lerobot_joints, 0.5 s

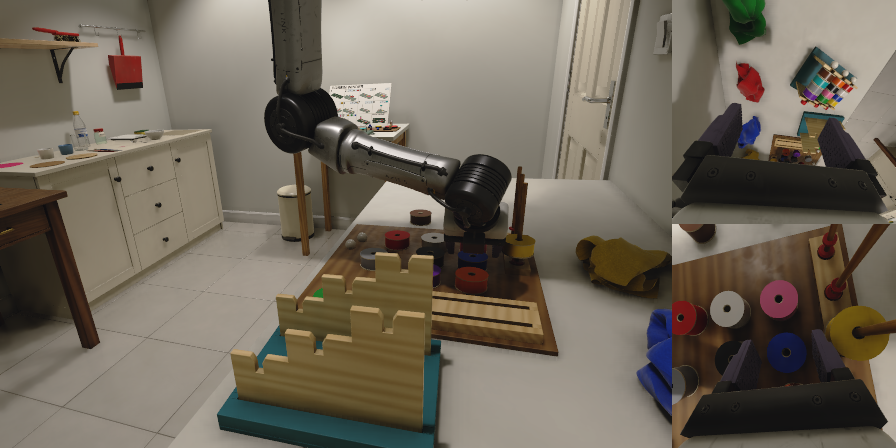R joints -13 13 -71 96 30 -93 70, -55 10 56, -64 0 -76, 0 100 0, 64. L joints 56 15 -41 79 45 -115 39, 606 135 401, 0 0 -100, 0 -100 0, 94. Torso joints 586. Base. Camera 654 6 356, -88 -31 -35, -32 95 -6
{"right_j1.pos": -12.7, "right_j2.pos": 13.3, "right_j3.pos": -71.1, "right_j4.pos": 95.7, "right_j5.pos": 30.2, "right_j6.pos": -92.5, "right_j7.pos": 70.2, "right_grip.pos": 68, "left_j1.pos": 55.6, "left_j2.pos": 14.7, "left_j3.pos": -40.5, "left_j4.pos": 79.5, "left_j5.pos": 45.5, "left_j6.pos": -115.1, "left_j7.pos": 39.1, "left_grip.pos": 100, "t1.pos": 586.0, "forward.pos": 0.0, "left.pos": 0.0, "turn_left.pos": 0.0}

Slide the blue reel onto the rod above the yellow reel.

{"right_j1.pos": -12.1, "right_j2.pos": 12.2, "right_j3.pos": -70.8, "right_j4.pos": 90.5, "right_j5.pos": 30.3, "right_j6.pos": -89.2, "right_j7.pos": 67.8, "right_grip.pos": 59, "left_j1.pos": 55.6, "left_j2.pos": 14.7, "left_j3.pos": -40.5, "left_j4.pos": 79.4, "left_j5.pos": 45.5, "left_j6.pos": -115.1, "left_j7.pos": 39.1, "left_grip.pos": 100, "t1.pos": 586.0, "forward.pos": 0.0, "left.pos": 0.0, "turn_left.pos": 0.0}
